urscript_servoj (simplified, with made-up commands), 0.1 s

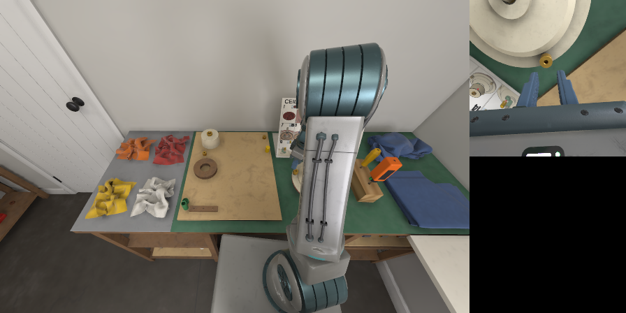R joints -18 25 -31 120 20 40 98, 478 -59 122, 0 0 -100, -83 56 0, 27. Torso joints 530. Base. Camera -1 157 717, 64 7 -77, 10 -99 0
servoj([-0.3170, 0.4367, -0.5414, 2.0934, 0.3426, 0.6964, 1.7105])
rq_move(194)
set_torso([0.530])
set_base([0.000, 0.000, 0.0000])

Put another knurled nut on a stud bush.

servoj([-0.3880, 0.4537, -0.5286, 2.0365, 0.3048, 0.7331, 1.7464])
rq_move(184)
set_base([0.000, 0.000, -0.0001])
